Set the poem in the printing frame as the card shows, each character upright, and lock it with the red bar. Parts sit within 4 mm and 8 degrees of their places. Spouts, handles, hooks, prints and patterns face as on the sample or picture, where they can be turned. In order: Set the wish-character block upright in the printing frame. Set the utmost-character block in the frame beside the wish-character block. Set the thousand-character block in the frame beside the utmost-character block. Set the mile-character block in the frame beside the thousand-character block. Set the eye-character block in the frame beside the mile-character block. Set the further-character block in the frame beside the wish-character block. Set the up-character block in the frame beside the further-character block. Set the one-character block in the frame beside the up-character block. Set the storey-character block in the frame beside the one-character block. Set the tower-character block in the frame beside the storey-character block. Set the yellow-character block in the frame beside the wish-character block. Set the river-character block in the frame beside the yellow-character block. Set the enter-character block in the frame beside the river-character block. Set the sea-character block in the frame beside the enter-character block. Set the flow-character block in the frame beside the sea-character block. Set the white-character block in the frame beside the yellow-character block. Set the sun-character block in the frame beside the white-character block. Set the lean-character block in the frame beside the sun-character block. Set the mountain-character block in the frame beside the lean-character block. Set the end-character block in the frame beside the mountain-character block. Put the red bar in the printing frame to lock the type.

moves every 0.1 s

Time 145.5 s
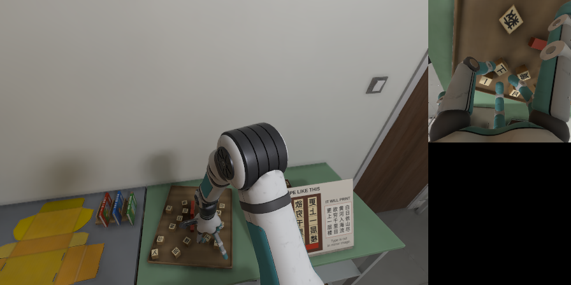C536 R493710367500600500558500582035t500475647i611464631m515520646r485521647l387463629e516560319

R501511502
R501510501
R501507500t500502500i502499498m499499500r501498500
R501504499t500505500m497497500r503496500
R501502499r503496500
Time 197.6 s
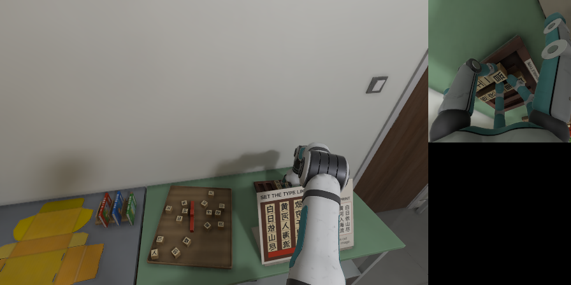C536 R600709426500600500400500491028t500479646i601467638m513519647r487519646l395466636e568595344

R499504499
R499504500
R499504500m500496498r501499499
R500503501
R500502501
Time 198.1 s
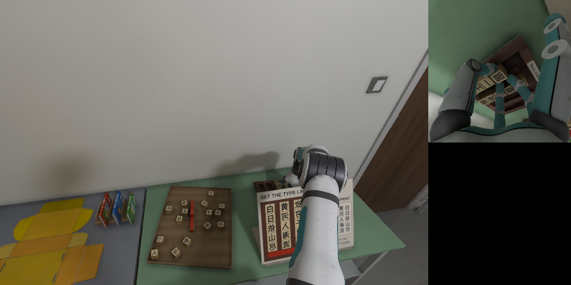C536 R600712427500600500400500491028t500479646i601467638m513518646r487519646l395466636e569597345

R499500501
hold
R499499500
hold
hold
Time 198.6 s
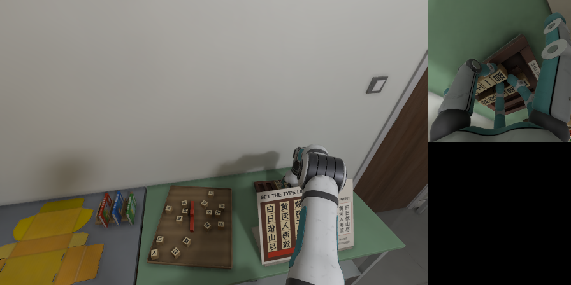C536 R600712427500600500400500491027t500479646i601467638m513518646r488518645l395466636e569597345

Rm499498499
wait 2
R500498499t500501500m499499500r500499500
Rt500499500m500499500r501500500l499500500
Rm501500500r500501500
R499498499m501501500r499501500
Rl500500501
R500497499
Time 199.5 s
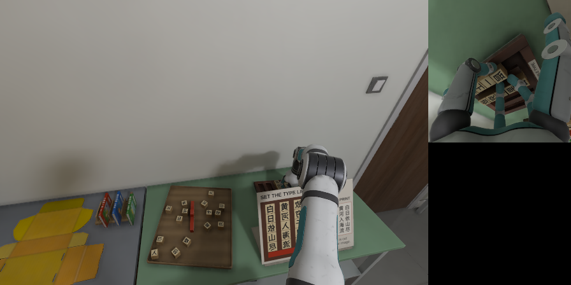C536 R600712427500600500400500491030t500478646i601467638m514519646r487519646l394466636e569597345

R500492499
R498487499t500499500r499501500l501500500
R494481497501501500500t500496500i501500499m502502500r498502500l498499499
R487479494t500495500i506498496m502503500l495498496
R476477491500503500500i508497495l492497493
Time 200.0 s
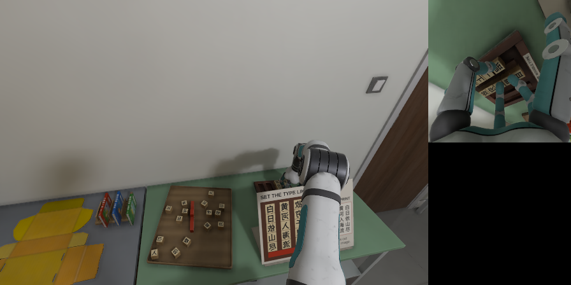C536 R597705426500600501400500492035t500474646i603467637m515520646r485521646l395466636e567591343

R465479487499504500500i509497493r499501501
R453484483500506500500r499501501l496499496
R444490480500507500500i504499497m500501500l496499496
R438494478500508500500
R437497478500508500500
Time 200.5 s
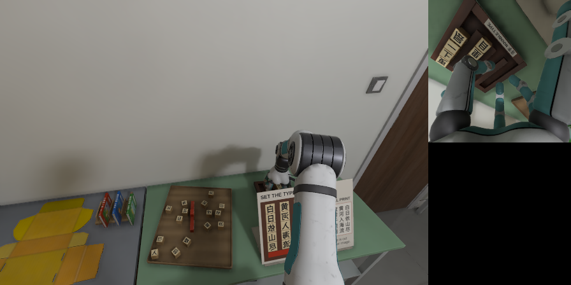C536 R572698418501600501400501503039t500473646i612464630m516522646r484522647l391465633e554575336

R437499476499508501500
R437499476499508501500
R437499475500508501500
R438499474500508501500
R439500473500508501500
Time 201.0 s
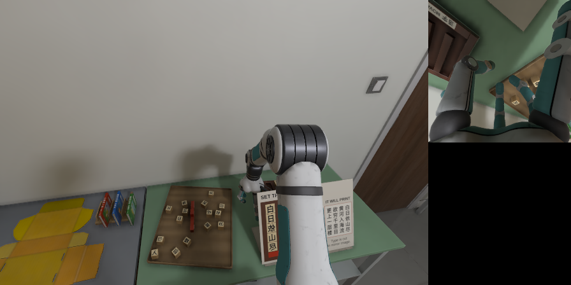C536 R542698406500600500401500517039t500473646i613464629m516522646r484522647l391465632e539565330

R439500473500508501500
R440499471500508501500
R441499470499508500500
R442499468499509500500
R442499467500509501500
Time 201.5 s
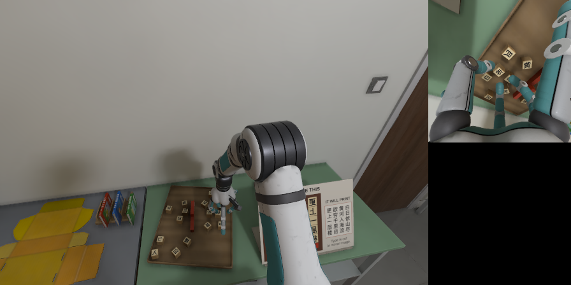C536 R506698389501600500406501533039t500473646i613464629m516522646r484522647l391465632e524560322

R444500464500509501500
R446502463500509501500
R451506464500508501500
R458510467499507501500
R469514473499506501500
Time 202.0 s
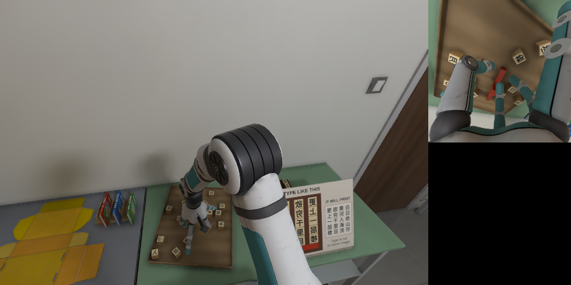C536 R481700372501600501411500546039t500473646i613464629m516522646r484522647l391465632e511559315

R478516481500505501500
R488515489
R495513494
R499507498
R501503499
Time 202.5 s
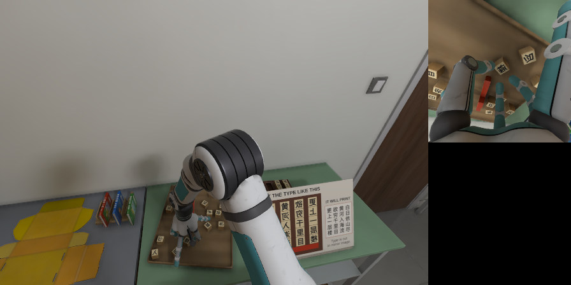C536 R472708365501600500414500551039t500473646i613464629m516522646r484522647l391465632e506562316

hold
R501500499
hold
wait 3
R502498500
hold
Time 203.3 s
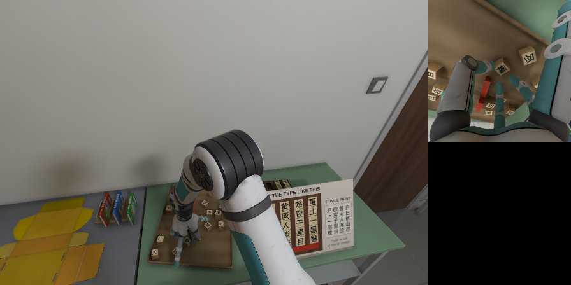C536 R472708365500600500414500551039t500473646i613464629m516522646r484522647l391465632e506563316

R502499500
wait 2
R501499499
R500501499
R498503498
R497507498
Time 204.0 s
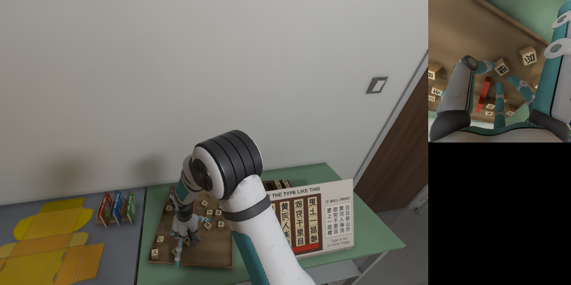C536 R471709365500600500414500551039t500473646i613464629m516522646r484522647l391465632e505563317

R498510498
R499511498
R500509499
R501506499t500502500m498498500r502497500
R501503499t500504500m498496500r503496500
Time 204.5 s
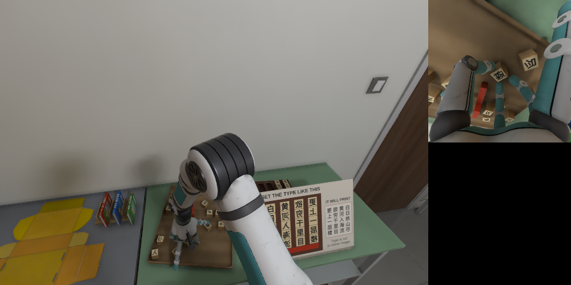C536 R470715365500600500414500551038t500473646i613464629m516522646r484522647l391465632e503566319

R501501499m498496500r503496500
Rt500504500m497496500r503496500
Rt500500501m499500500r500499500
Rt500501500i499500501m499500500r500499499l497499498
Ri498500502m499499500r501498500l498499498
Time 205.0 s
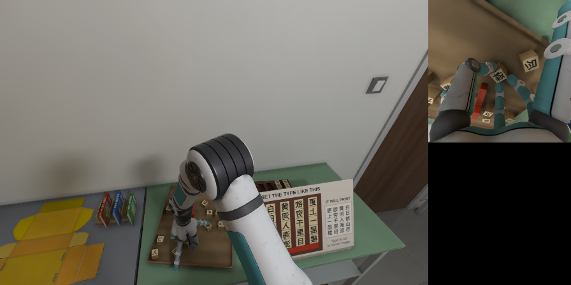C536 R470715365500600500414500551029t500477647i613464629m513519647r487518647l390465632e503567319

Rr501499500
Rr501499500l501500501
hold
hold
Rt500503499m499498499r501497499
R501498500t500504499i498501502l502501501
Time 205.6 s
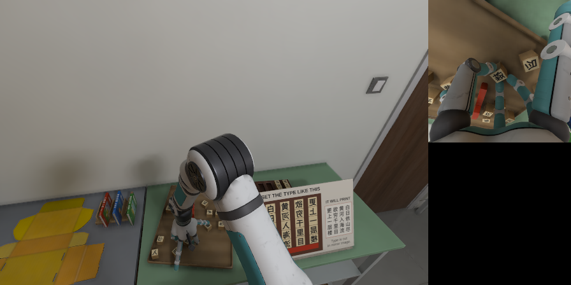C536 R470715365500600500414500551027t500478646i611464631m513518647r488517647l390464632e503567319

R501496500i497501502m499497499l502501502
R501494499i497501503r502497499l502501502
R501489499l505501503
R501484499i496502503l502501501
R501482499i498501502l501500501
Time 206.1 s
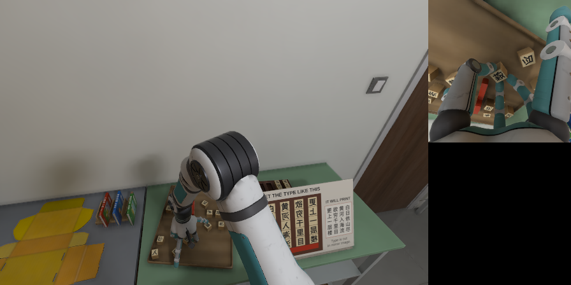C536 R470710365500600501414500551027t500478647i605466636m513517647r488516647l395466636e504564317

R501482499i498501501l503501502
R501486500i498501501
R501491500i499500500l502501501
Ri498501502l501500501
R501498499
